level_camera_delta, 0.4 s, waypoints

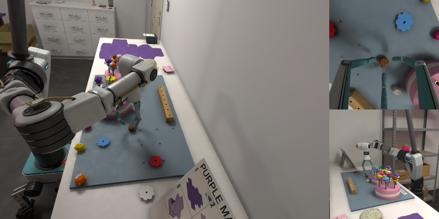R -94 594 629, 0 100 0, -59 0 81, 57, tips 0 -35 200, 30 17 200, -30 17 199. Base. Camera 652, 7 62 78, 99 -11 0

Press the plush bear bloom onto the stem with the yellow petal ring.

R500511501500499500499i500500500m500500500 B500500500
